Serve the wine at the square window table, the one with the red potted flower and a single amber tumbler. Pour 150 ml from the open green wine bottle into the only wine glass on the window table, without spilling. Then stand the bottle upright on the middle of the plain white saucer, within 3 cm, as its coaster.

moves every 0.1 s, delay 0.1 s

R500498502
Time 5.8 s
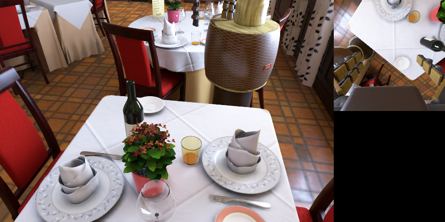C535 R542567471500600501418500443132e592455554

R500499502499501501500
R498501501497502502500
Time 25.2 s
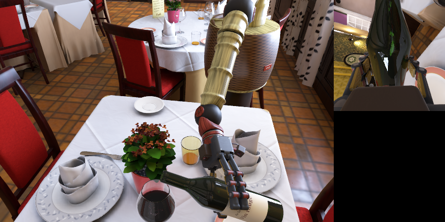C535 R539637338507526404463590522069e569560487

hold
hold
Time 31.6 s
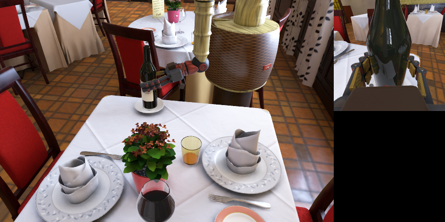C535 R477646508405526481480500598069e550523529

R501503502
R500503502
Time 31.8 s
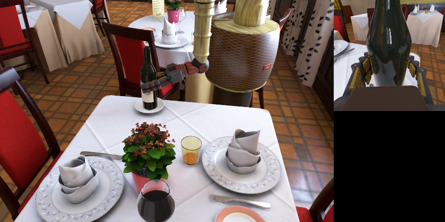C535 R477647508405526481480500598069e550524528

R500503501
R501497501
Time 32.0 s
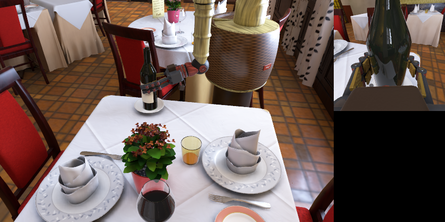C535 R477648508405526481480500598069e549525528

hold
R500497502
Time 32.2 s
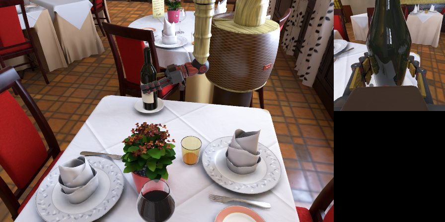C535 R478648508405526481480500598069e549525528

hold
hold
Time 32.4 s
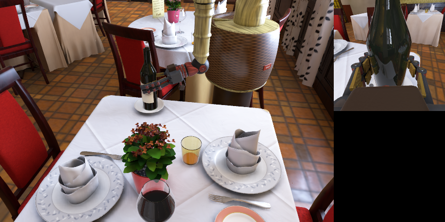C535 R477648508405526481480500598069e549525528

hold
R500497501500500500524
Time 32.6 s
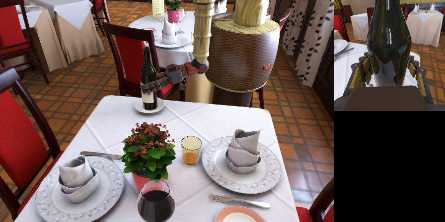C535 R477648508405526481480500598069e549525528

R501498501500500501540
R504497502499500501540
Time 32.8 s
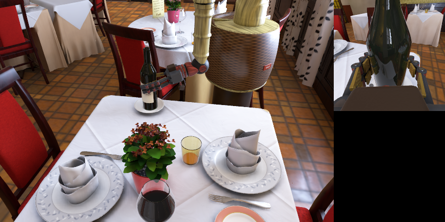C535 R477648508405526481480500598069e549525528

R510495503499500500540
R521491505500500500540
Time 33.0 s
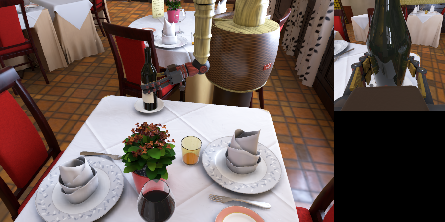C535 R478647508405525481480500598072e550526528

R531489508500500500540
R540486509500500500540
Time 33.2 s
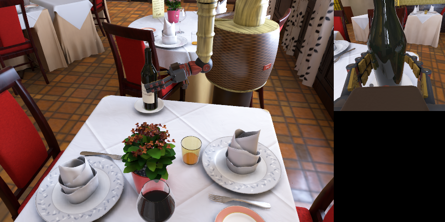C535 R483645509405525481480500598087e552524527

R543484510500501500540
R541485509
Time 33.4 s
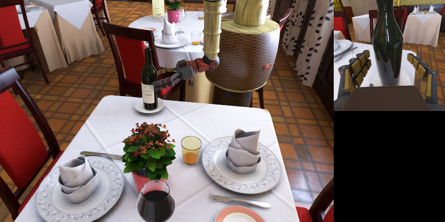C535 R492642511405525481480500598104e556521526

R535487509500500500500
R524491507
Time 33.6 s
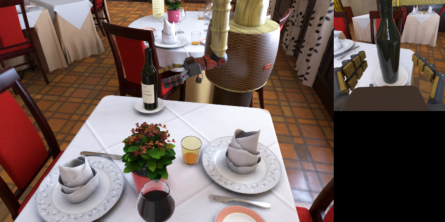C535 R500639513405525481481500598121e562518524

R514494505
R506497502
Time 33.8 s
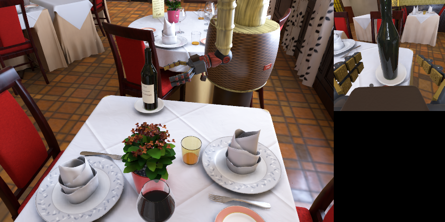C535 R505638514405526481480500598132e566516523

hold
R501499502
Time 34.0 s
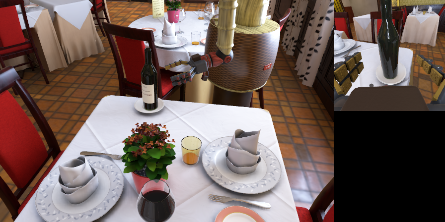C535 R505637514405525481480500598132e567516522

hold
hold
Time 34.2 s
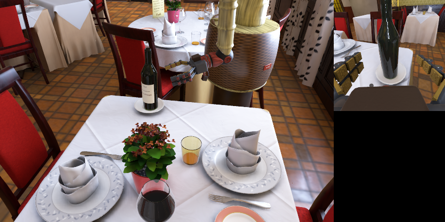C535 R505638514405525481480500598132e567516522

hold
R500499500
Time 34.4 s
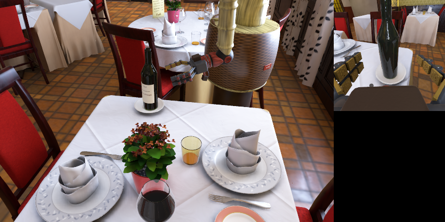C535 R506638514405525481480500598132e567516522

R500500500
hold
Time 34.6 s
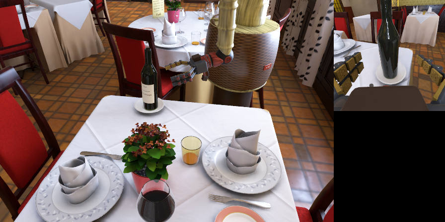C535 R506638514405525481480500598132e567516522

R500499501
hold
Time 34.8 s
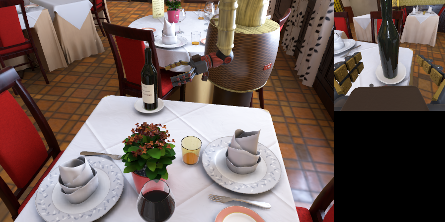C535 R506638514405525481480500598132e567516522

hold
hold
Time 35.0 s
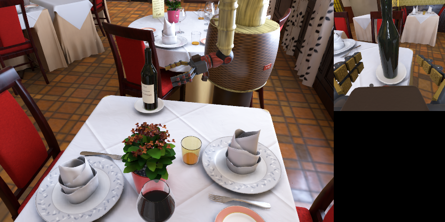C535 R506638514405525481480500598132e567516522

hold
hold
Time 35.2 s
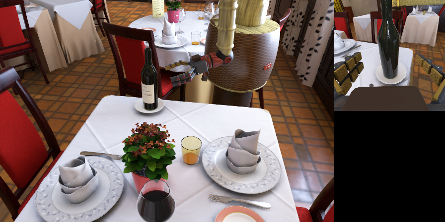C535 R505638514405525481480500598132e567516522

hold
hold
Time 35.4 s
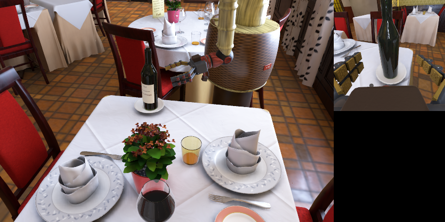C535 R505638514405525481480500598132e567516522

hold
hold
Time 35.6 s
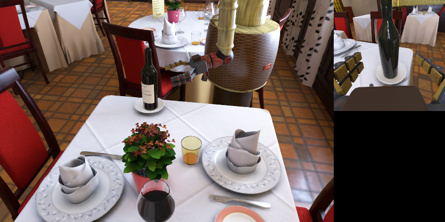C535 R505638514405525481480500598132e567516522

hold
hold
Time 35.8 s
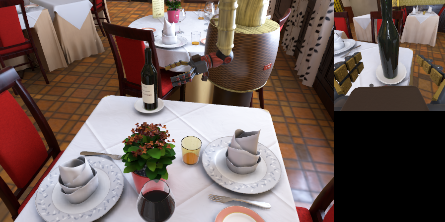C535 R505638514405525481480500598132e567516522

hold
hold
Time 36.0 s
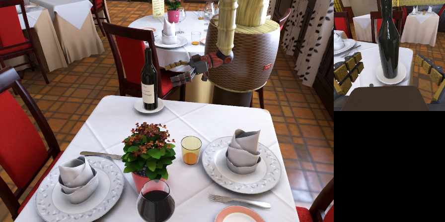C535 R505638514405525481480500598132e567516522

hold
hold
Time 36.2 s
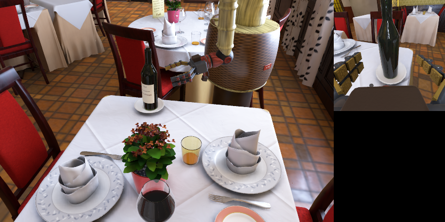C535 R505638514405525481480500598132e567516522

done
